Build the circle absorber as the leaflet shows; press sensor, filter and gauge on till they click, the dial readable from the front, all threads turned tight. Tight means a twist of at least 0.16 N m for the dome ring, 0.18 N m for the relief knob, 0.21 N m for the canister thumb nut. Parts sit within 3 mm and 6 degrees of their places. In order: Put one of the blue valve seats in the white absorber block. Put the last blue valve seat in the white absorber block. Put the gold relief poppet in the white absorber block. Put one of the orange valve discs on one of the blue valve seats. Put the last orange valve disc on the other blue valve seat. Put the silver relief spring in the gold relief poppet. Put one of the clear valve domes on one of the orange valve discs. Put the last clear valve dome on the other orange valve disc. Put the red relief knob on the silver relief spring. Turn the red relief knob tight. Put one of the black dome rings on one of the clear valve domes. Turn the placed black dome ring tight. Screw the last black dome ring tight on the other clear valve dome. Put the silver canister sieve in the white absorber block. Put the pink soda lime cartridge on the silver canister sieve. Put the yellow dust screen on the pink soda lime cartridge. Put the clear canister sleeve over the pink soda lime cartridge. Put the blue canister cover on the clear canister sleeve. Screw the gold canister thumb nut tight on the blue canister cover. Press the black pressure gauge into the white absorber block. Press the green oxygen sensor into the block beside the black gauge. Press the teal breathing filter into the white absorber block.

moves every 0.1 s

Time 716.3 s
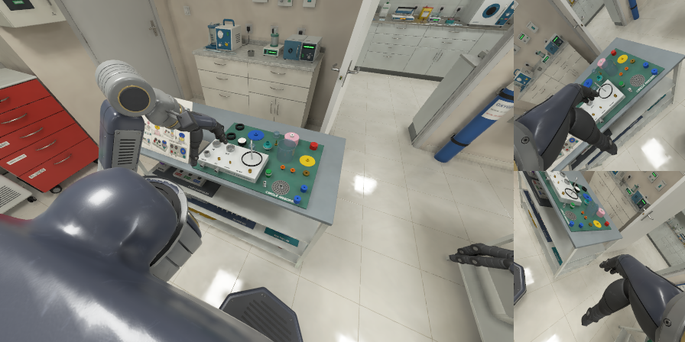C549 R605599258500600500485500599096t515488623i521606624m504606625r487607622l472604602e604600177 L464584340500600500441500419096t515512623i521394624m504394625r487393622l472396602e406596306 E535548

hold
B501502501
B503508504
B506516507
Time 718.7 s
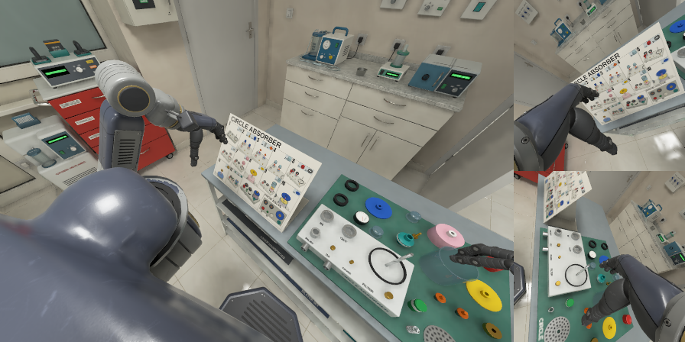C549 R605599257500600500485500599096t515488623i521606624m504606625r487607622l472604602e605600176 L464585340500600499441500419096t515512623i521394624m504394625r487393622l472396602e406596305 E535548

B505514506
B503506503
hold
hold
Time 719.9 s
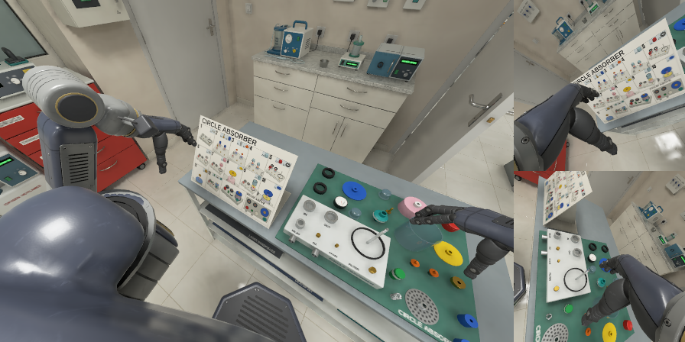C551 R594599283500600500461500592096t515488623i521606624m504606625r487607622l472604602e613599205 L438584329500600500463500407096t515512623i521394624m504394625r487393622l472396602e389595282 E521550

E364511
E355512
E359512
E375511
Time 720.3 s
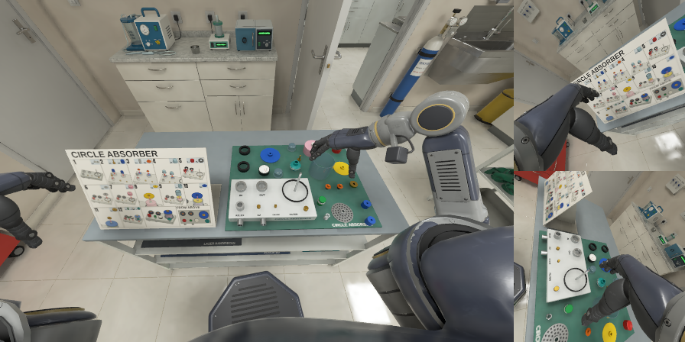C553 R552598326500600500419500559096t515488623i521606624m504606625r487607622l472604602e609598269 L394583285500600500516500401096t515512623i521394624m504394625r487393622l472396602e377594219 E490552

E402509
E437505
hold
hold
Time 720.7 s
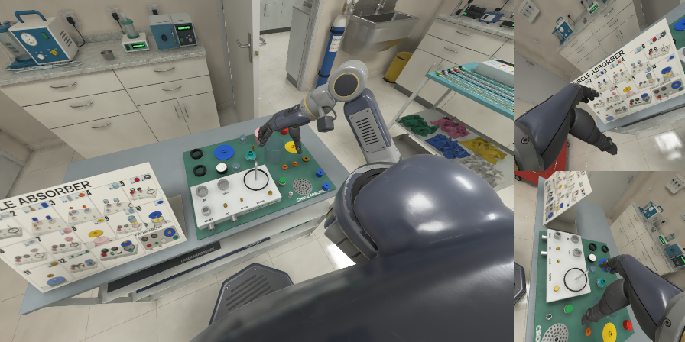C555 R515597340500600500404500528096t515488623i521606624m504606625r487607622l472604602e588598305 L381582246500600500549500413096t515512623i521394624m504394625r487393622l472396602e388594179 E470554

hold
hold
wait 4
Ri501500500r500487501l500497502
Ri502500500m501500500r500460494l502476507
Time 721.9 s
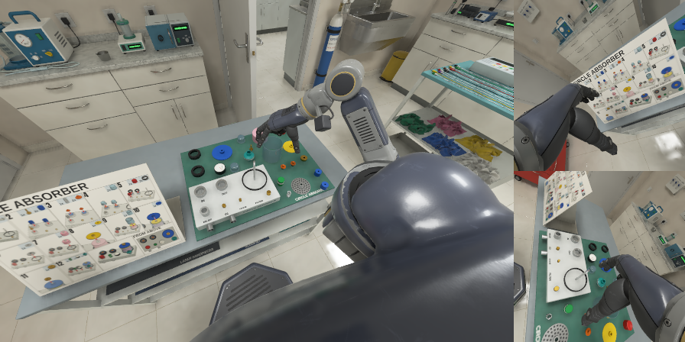C555 R514597340500600500404500527096t515488623i523606624m506606625r490540575l479537574e588598306 L381582245500600500550500413096t515512623i521394624m504394625r487393622l472396602e388594178 E470554

Rr500500492l500501487
Rt500501501i500497501m500498500r500501497l501501495
R503501500t500510501i500487501m500490500
R506503501500498500500t500512501i500486501m500488500
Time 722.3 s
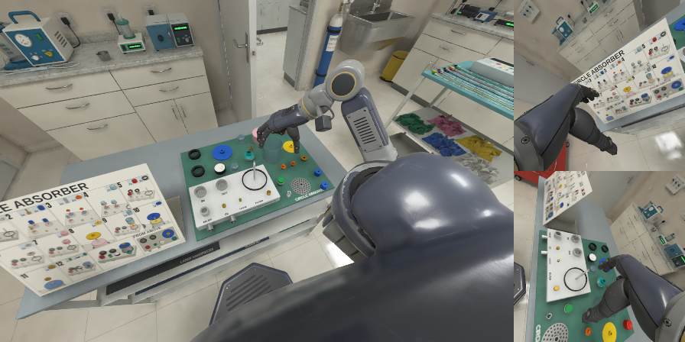C555 R514597340500600500404500527095t515491624i523600626m506603625r490540566l479539560e588598306 L381582245500600500550500413096t515512623i521394624m504394625r487393622l472396602e388594178 E470554

R511507502500496500500t500515501i501489500m500488500l500500499
R516511504500495500500t500513500i501490500m500488500
R523516507500493500500t500513500i500489500m500488500
R529520508500491500500t500513500i500489500m500488500
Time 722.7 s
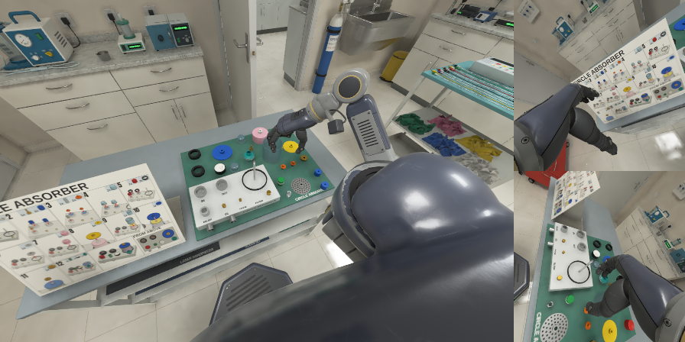C555 R521602342500600500402500519061t515509624i524584626m506586625r490540566l479539560e588602301 L381582245500600500550500413096t515512623i521394624m504394625r487393622l472396602e388594178 E470554

R533523509500489500500t500506500i500494500m500492500
R535525511500488500500t501519497i499492499m500491498r500500498l500500499e504506485
R536525511500488500500t500502500i500496500m500496500r499500500l501500500e505502488
R537525511501488500500t500504500i500496500m500497500l501500500e507498490
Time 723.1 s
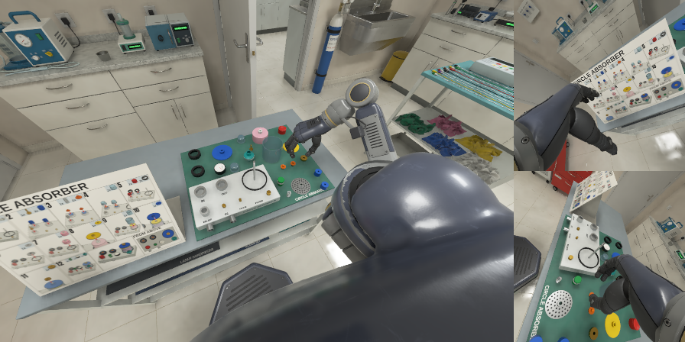C555 R538615347499600499400499500037t516522624i523574625m506575625r490540566l479539559e590605294 L381582245500600500550500413096t515512623i521394624m504394625r487393622l472396602e388594178 E470554

R537526511501488500500t499495501i500501500m500500501r500500501l500500501e512491492
R537526511500488499500i500501500e511489496
R535525510500488499500e505492501
R533525510501488500500e502495503
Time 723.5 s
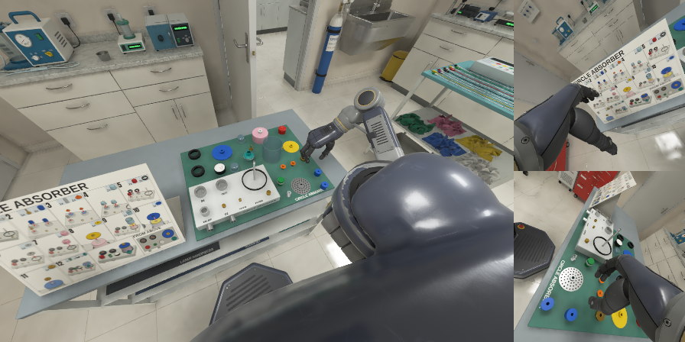C555 R552625352500600499401500484040t515520624i523575625m506575625r490540566l479539560e593602292 L381582245500600500550500413096t515512623i521394624m504394625r487393622l472396602e388594178 E470554

R528525509501490500500t500499500e501496503
R522523506501493499500
R516522504500495499500
R511521503500496500500
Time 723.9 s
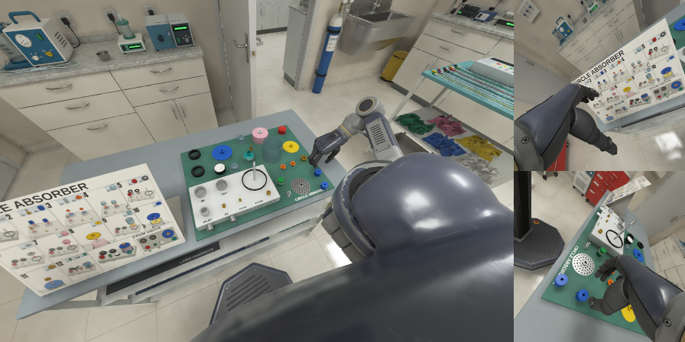C555 R562636355500600499404500472041t515519624i524575625m506575625r490540566l479539560e593601293 L381582245500600500550500413096t515512623i521394624m504394625r487393622l472396602e388594178 E470554

R507520502501497500500
R505521501
R503517499500499499500
R501512499
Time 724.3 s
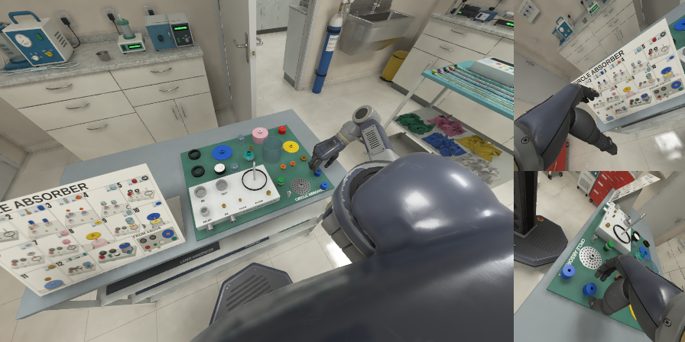C555 R565645355500600500405500469041t515519624i524575625m506575625r490540566l479539560e592603293 L381582245500600500550500413096t515512623i521394624m504394625r487393622l472396602e388594178 E470554

R500506499
hold
hold
R499503499t500502500i500498500m500498500
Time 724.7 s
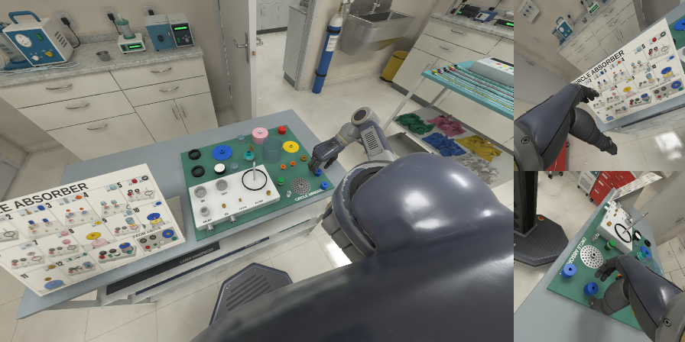C555 R565646355500600500405500469041t515519624i524575625m506575625r490540566l479539560e591604293 L381582245500600500550500413096t515512623i521394624m504394625r487393622l472396602e388594178 E470554

R499507499501500501500t500503500l500500499
R499509499t501508499i500496499m500496499r500500498l500500498
R500508499t500502500i500499500m500499500r500500499l500500499
R500506499t500505499i500497499m500497499r500500499l501500499
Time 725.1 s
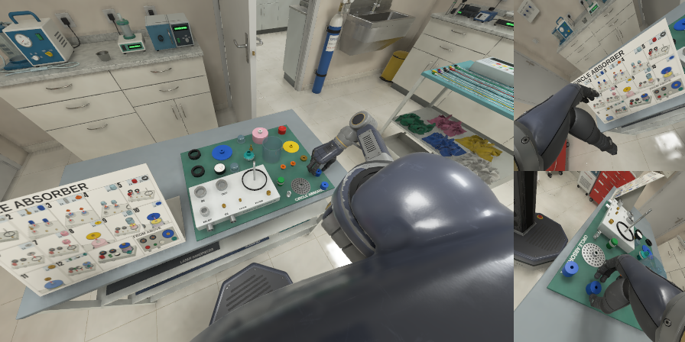C555 R564650355499600500405500469033t515524624i524572625m506572625r490540565l478539559e590605292 L381582245500600500550500413096t515512623i521394624m504394625r487393622l472396602e388594178 E470554

R500503499t500502500i500496500m500496500r500500501l501500501
R500501499
Rt500502501m500497501l500500501
Rt500502501i500497501m500496501
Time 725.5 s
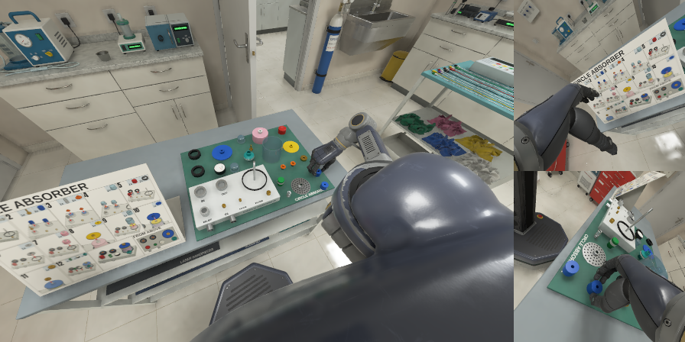C555 R564651355500600501405500469026t515527624i523568625m506568625r490540566l479539559e590605292 L381582245500600500550500413096t515512623i521394624m504394625r487393622l472396602e388594178 E470554

Rt500503500i500497500m500496500
Rt500505500i500495500m500495500
Rt500501500i500497500m500499500
R500498499t500505499m500498499
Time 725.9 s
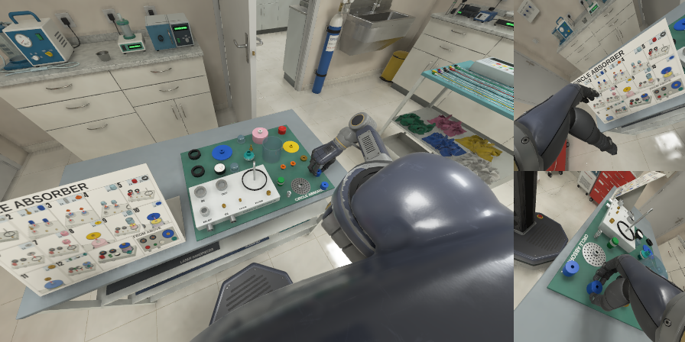C555 R564651355500600501405500469023t515527625i524565626m506565626r490540566l479539560e590605292 L381582245500600500550500413096t515512623i521394624m504394625r487393622l472396602e388594178 E470554

R500496499t501509497i499497499m500496498r500500497l500500498
R501492499t501513496i499495498m500495497l501500497e504495501
R499486499m500495498r500500497
R491480501i499493498m500494498r500500497l501501497
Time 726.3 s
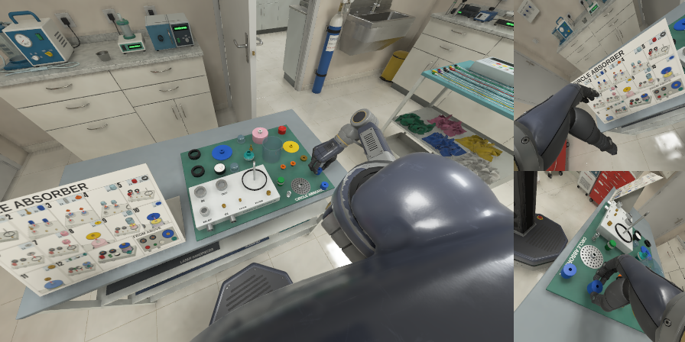C555 R563646355500600501405500469021t515529624i524565625m506565625r490540563l479539557e591604292 L381582245500600500550500413096t515512623i521394624m504394625r487393622l472396602e388594178 E470554

R481478503r500500497
R465484506r500500497l500500498
R451490509r500500497l500500498
R444493510e486501521
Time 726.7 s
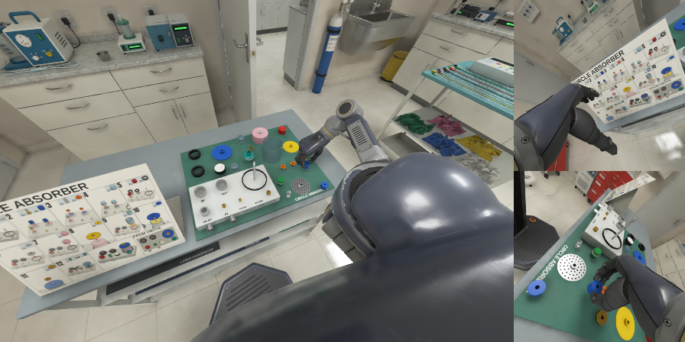C555 R546640359500600500405500469021t515529624i524565625m506564625r490540559l479540554e588604298 L381582245500600500550500413096t515512623i521394624m504394625r487393622l472396602e388594178 E470554

R442494510r500501498l500501498e485499523
R442495509
R441494508
R441494505r499501499l500501499
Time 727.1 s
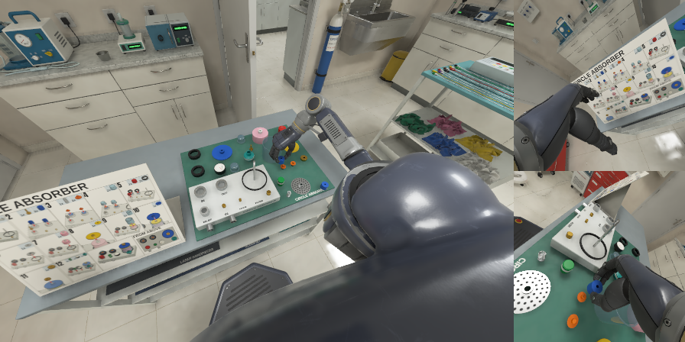C555 R524638363500600500405500469021t515529624i524565625m506564625r491541558l479541552e580604308 L381582245500600500550500413096t515512623i521394624m504394625r487393622l472396602e388594178 E470554

R441494500e477498522
R442494494e478498519
R443494488r500501499e477499517
R444494482e477501514
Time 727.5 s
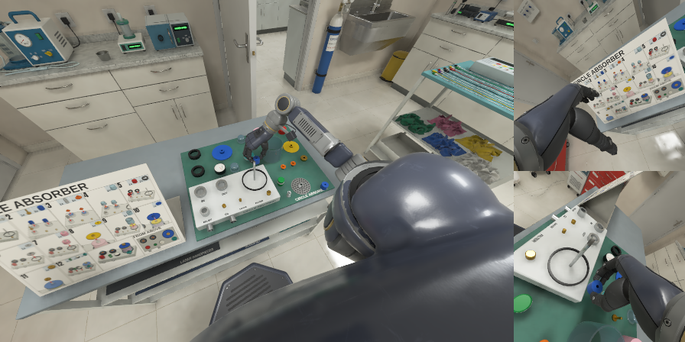C555 R494636360500600500405500469021t515529624i524565625m506564625r490542556l478542551e570603317 L381582245500600500550500413096t515512623i521394624m504394625r487393622l472396602e388594178 E470554

R446494477e477502512
R448494472e477502510
R450494468e476502509
R452494465e475501509
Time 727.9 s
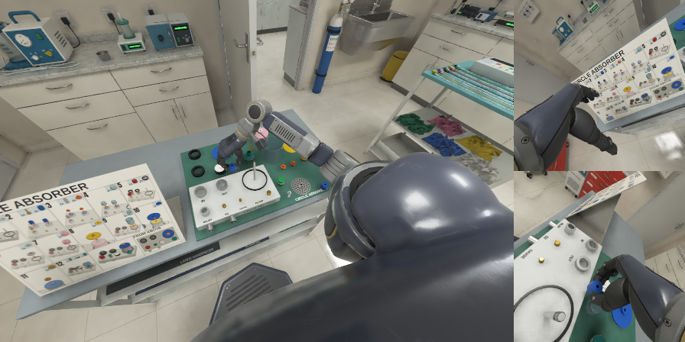C555 R474633350500600500405500469021t515529624i524565625m506564625r490542556l478542551e560604322 L381582245500600500550500413096t515512623i521394624m504394625r487393622l472396602e388594178 E470554

R453494464e474501509
R454494464e471499509
R455495465e469498508
R462499469e472498506
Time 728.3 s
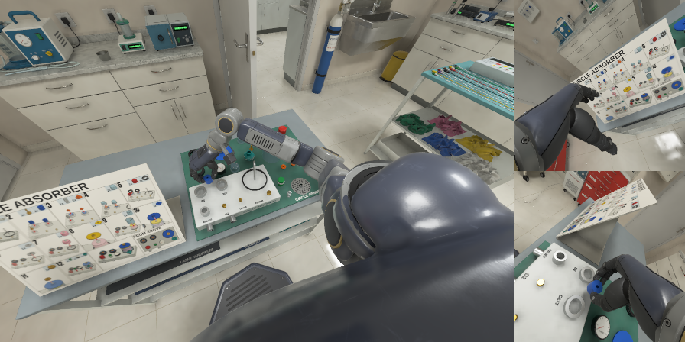C555 R451631333500600500405500469021t515529624i524565625m506564625r490542556l478542551e548603326 L381582245500600500550500413096t515512623i521394624m504394625r487393622l472396602e388594178 E470554

R471503476
R483506486
R494508494
R500507499
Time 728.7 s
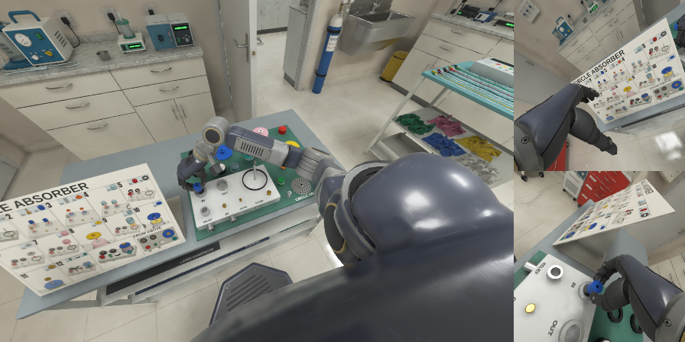C555 R444634328500600501405500469021t515529624i524565625m506564625r490542556l478542551e541604327 L381582245500600500550500413096t515512623i521394624m504394625r487393622l472396602e389594178 E470554

R501504500
hold
R501500499
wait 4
R502499500
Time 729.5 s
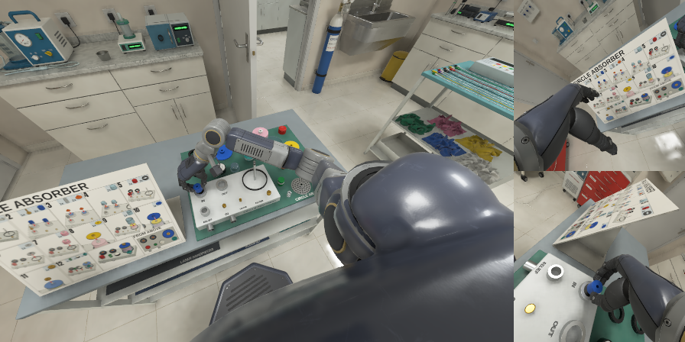C555 R444635327500600501405500469021t515529624i524565625m506564625r490542556l478542551e541604326 L381582245500600500550500413096t515512623i521394624m504394625r487393622l472396602e389594178 E470554

hold
R502499500
hold
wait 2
R502502499
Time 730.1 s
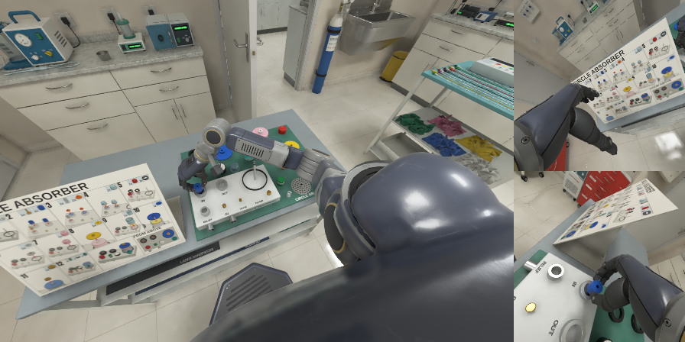C555 R444635328500600501405500469021t515529624i524565625m506564625r490542556l478542551e542604326 L381582245500600500550500413096t515512623i521394624m504394625r487393622l472396602e389594178 E470554

R502504499499500500500
R501505499
R501505500
R501504499
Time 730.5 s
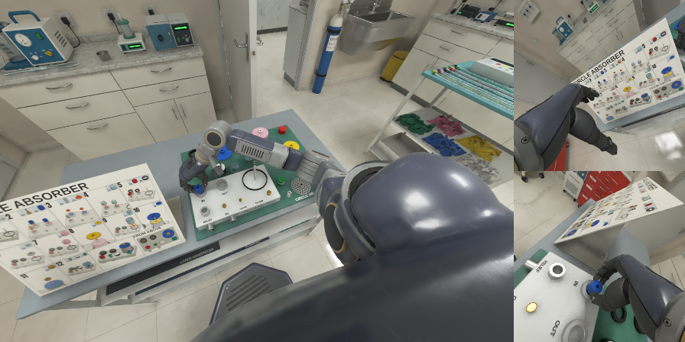C555 R444637327500600500405500469021t515529624i524565625m506564625r490542556l478542551e542606325 L381582245500600500550500413096t515512623i521394624m504394625r487393622l472396602e389594178 E470554

R501503499
R501502500
hold
hold
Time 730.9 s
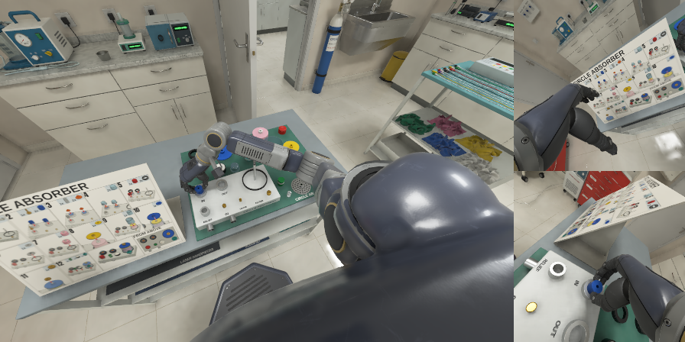C555 R444638328500600500405500469021t515529624i524565625m506564625r490542556l478542551e542606325 L381582245500600500550500413096t515512623i521394624m504394625r487393622l472396602e389594178 E470554

hold
R502502499
R502505499
hold
hold
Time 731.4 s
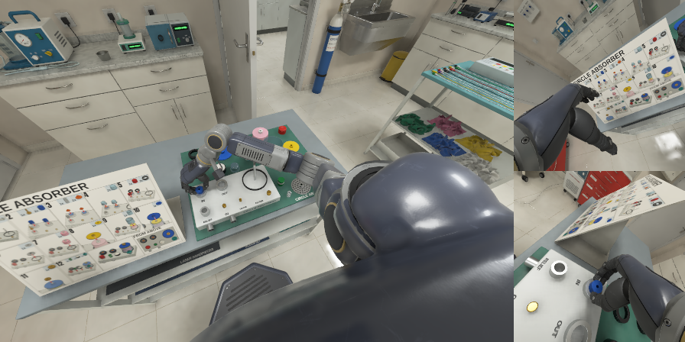C555 R445640327500600500405500469021t515529624i524565625m506564625r490542556l478542551e542607324 L381582245500600500550500413096t515512623i521394624m504394625r487393622l472396602e389594178 E470554

hold
R501500500t501506499i500497499m500497499
Rt500499500i500499500m500499500
Rt500499500i500502500m500502500
Rt500498500i500503500m500503500
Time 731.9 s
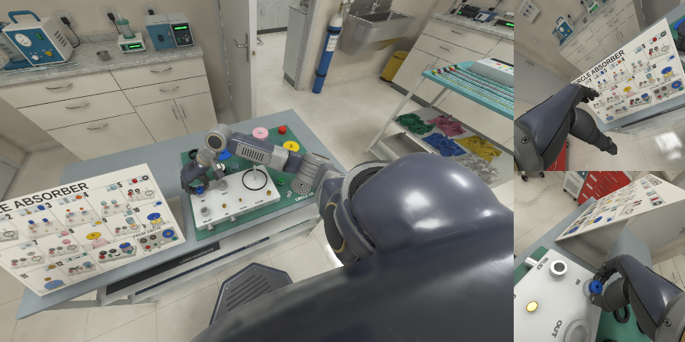C555 R445640328500600500405500469023t515527624i524565625m506565625r490542556l478542551e542607324 L381582245500600500550500413096t515512623i521394624m504394625r487393622l472396602e389594178 E470554

R501493499t500497500i500504500m500504500
R504485500t500501500i499500500m500499500
R516479501t500493500i500507500m500507500r500499504l500499503
R530477502500499500500i500506500e521493502
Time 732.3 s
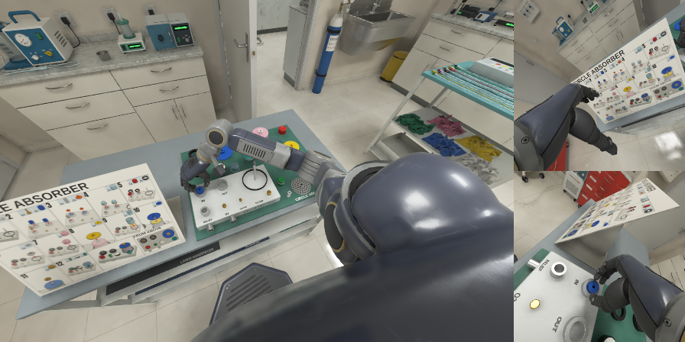C555 R447634328500600500405500469029t515525624i523569625m506568625r490542557l478541552e544606325 L381582245500600500550500413096t515512623i521394624m504394625r487393622l472396602e389594178 E470554

R546479504500498500500r500497504l501497504e533496497
R558483505500497499500r500499505l501498503e541501489
R563486505500496499500m500501500l501499503e542503483
R563487505500496500500r500501503e541502480
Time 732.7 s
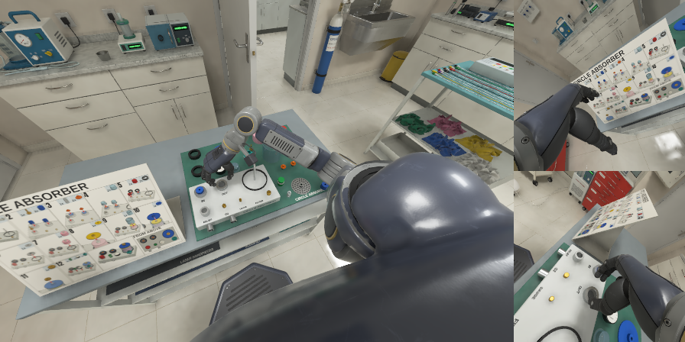C555 R470627330500600501406500465040t515519624i524574625m506574625r490540563l479539557e561606320 L381582245500600500550500413096t515512623i521394624m504394625r487393622l472396602e388594178 E470554

R563489505499497500500r500500502l500500502e539502477
R563491506499497499500r500500502e536501475
R564494506500497499500l500500502e533501473
R564499506500497499500e531501470
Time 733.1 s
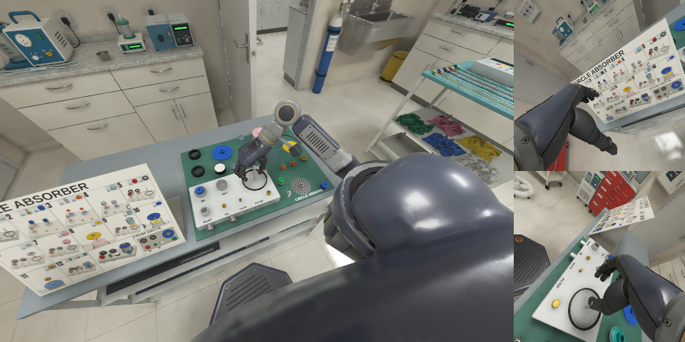C555 R497623332500600501408500461041t515519624i524574625m506575625r490540566l479539559e577607309 L381582245500600500550500413096t515512623i521394624m504394625r487393622l472396602e388594178 E470554

R564504506499496499500e534493470
R564507506499496499500e535486471
R563511506500497500500e534483470
R562515505500497500500e526487470
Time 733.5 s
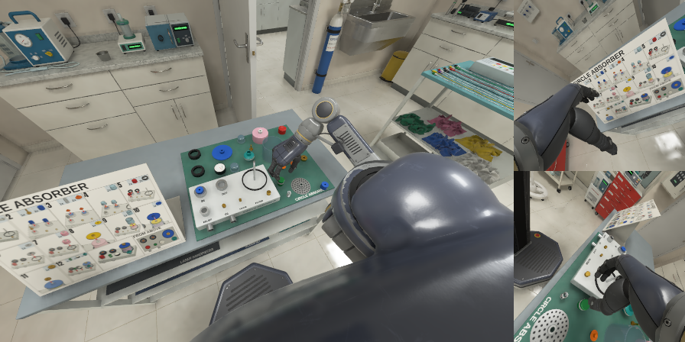C555 R525626335500600500410500457041t515519624i524574625m506575625r490540566l479539560e592602295 L381582245500600500550500413096t515512623i521394624m504394625r487393622l472396602e388594178 E470554

R562517505500497499500e517493473
R560519505500497499500e516489478
R559520505500497499500e517484482
R557520505500497499500e515481487
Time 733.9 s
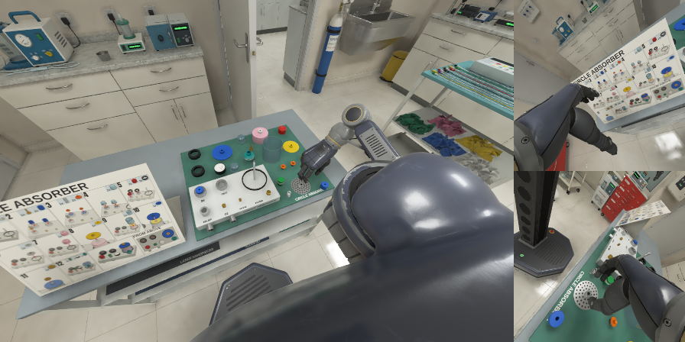C555 R551634337500600500412500453041t515519624i524574625m506575625r490540566l479539560e599597284 L381582245500600500550500413096t515512623i521394624m504394625r487393622l472396602e388594178 E470554

R547521504e512482492
R535521503500498500500e506490496
R520519502
R507516500
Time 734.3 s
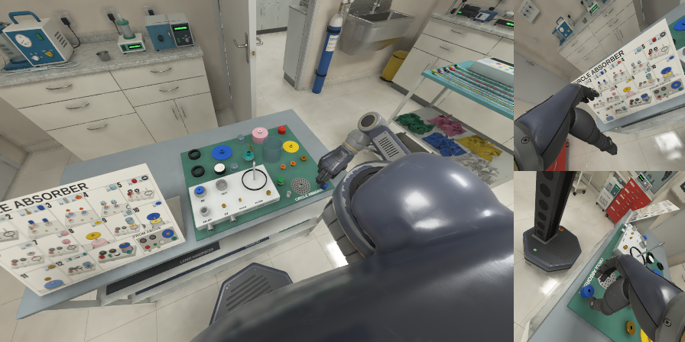C555 R567643339499600500413499451041t515519624i524574625m506575625r490540566l479539560e602593282 L381582245500600500550500413096t515512623i521394624m504394625r487393622l472396602e388594178 E470554

R501509499
R500502499
hold
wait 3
R499500499
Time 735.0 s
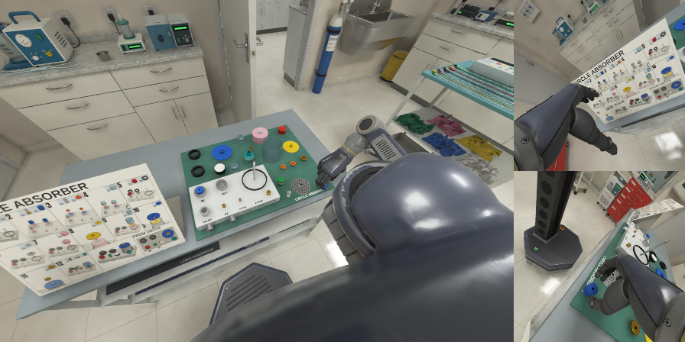C555 R567646339500600500413500450041t515519624i524574625m506575625r490540566l479539560e601594281 L381582245500600500550500413096t515512623i521394624m504394625r487393622l472396602e388594178 E470554

hold
hold
hold
R500504500t500503500i500498500m500498500
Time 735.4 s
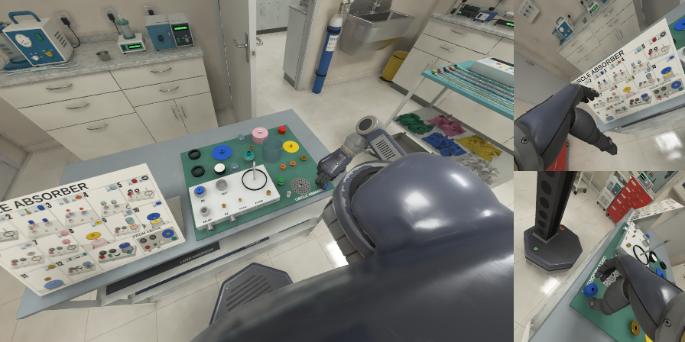C555 R567646339500600500413500450041t515519624i524574625m506575625r490540566l479539560e601594281 L381582245500600500550500413096t515512623i521394624m504394625r487393622l472396602e388594178 E470554

R500508500t500507499i500496499m500496499r500500498l500501498
R500510499t500502500i500499500m500499500r500500499l500501500
R501509499t500506499i500497499m500497499r500500499l500500499
R501506499t500502500i500496500m500496500r500500501l501500501
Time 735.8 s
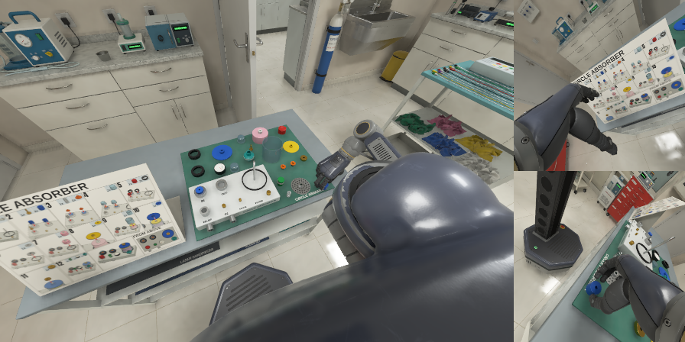C555 R567650339500600500413500450033t515524624i524572625m506572625r490540565l478539559e600596281 L381582245500600500550500413096t515512623i521394624m504394625r487393622l472396602e388594178 E470554

R500503499t500503500
R500501499m500496501
Rt500502501i500497501m500496501
Rt500502500i500497500m500495500
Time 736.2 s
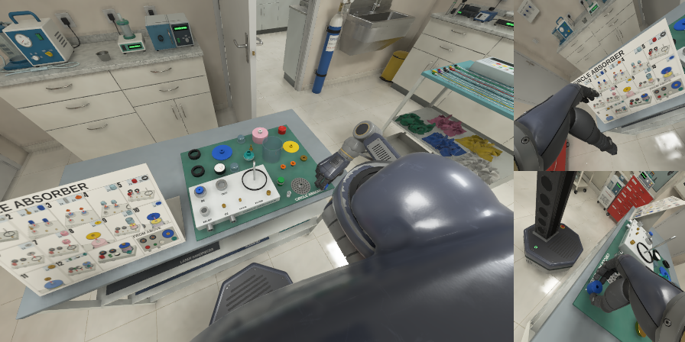C555 R567651339500600500413500451025t515527624i524567626m506566626r490540566l479539560e600596281 L381582245500600500550500413096t515512623i521394624m504394625r487393622l472396602e388594178 E470554

Rt500503500i500495500m500494500
Rt499500500i500494500m500497500
Ri499500500m500499499
Rt500506498i500500499m500498498l500500499
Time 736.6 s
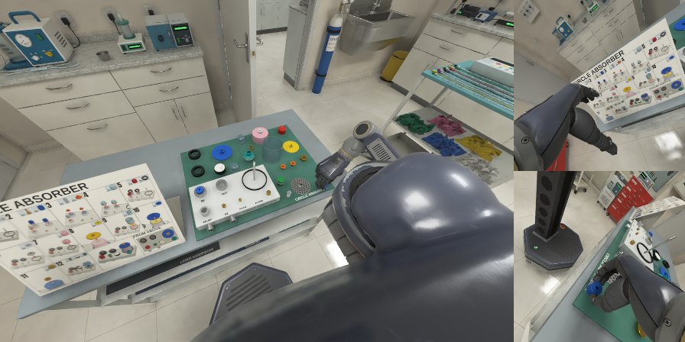C555 R567651339500600500413500450023t515526625i524564626m506563626r490540566l479539560e600596281 L381582245500600500550500413096t515512623i521394624m504394625r487393622l472396602e388594178 E470554

R500497499t502512497i500498499m500496498r500500497l500500497
R500491499t502513497i500496499m500495498
R499485499501500500500t501511498i499495499m500494498r500500497l501500497
R493477496t500510498i499494498r500500497l501500498e505491499
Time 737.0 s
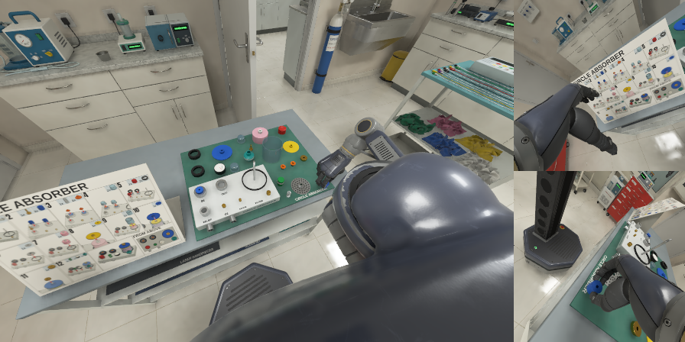C555 R566646339500600501413500450021t516529624i524565625m506564625r490540562l479540556e601596281 L381582245500600500550500413096t515512623i521394624m504394625r487393622l472396602e388594178 E470554

R483472493l500500498
R466477488500501500500r500500497l500500498
R452486483e497507499
R445492481500502500500i499496499r500501497l500501498e494510502
